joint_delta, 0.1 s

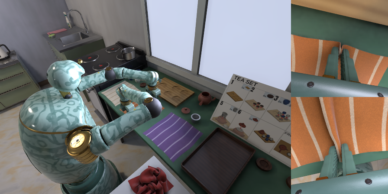R joints 118 11 -103 111 -113 91 -111, 434 8 794, 1 0 -100, 3 -100 0, 10. L joints 110 2 -98 53 127 -101 86, 649 15 794, 0 -1 -100, 6 -100 1, 7. Torso joints 150. Base. Camera 200 -675 1519, 37 68 -64, 82 -56 -12

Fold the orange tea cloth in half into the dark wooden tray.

R501502501502501499500496 L501500501500501498501499
